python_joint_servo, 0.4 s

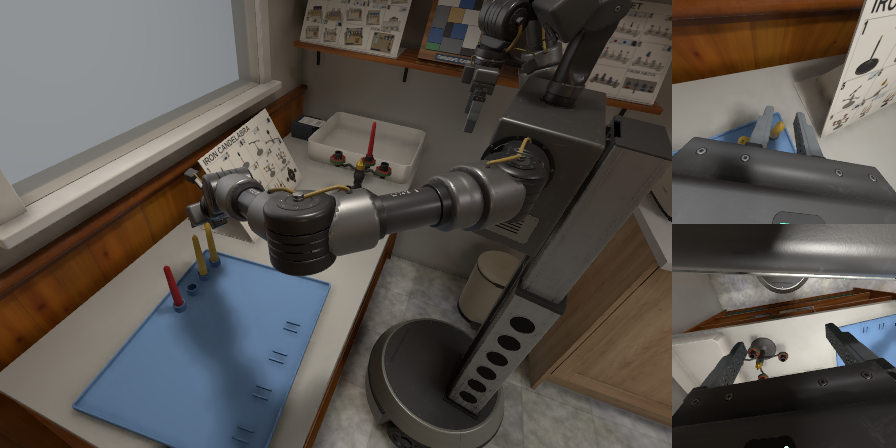R joints 153 3 -84 124 -47 52 -138, 210 15 462, 0 0 -100, -26 97 0, 110. L joints 90 59 -105 83 -31 -4 -83, 699 441 183, 68 -21 -71, -29 -96 0, 29. Torso joints 766. Base. Camera 73 863 766, 37 -67 -64, -84 -54 8
right.servo_j([2.670, 0.056, -1.458, 2.172, -0.818, 0.909, -2.408])
right.gripper.move(0.110)
left.servo_j([1.569, 1.030, -1.826, 1.454, -0.536, -0.071, -1.457])
left.gripper.move(0.029)
torso.move(0.766)
base.move(0.000, 0.000, 0.000)

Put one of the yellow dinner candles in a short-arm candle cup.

left.servo_j([1.485, 1.010, -1.831, 1.413, -0.452, -0.075, -1.485])
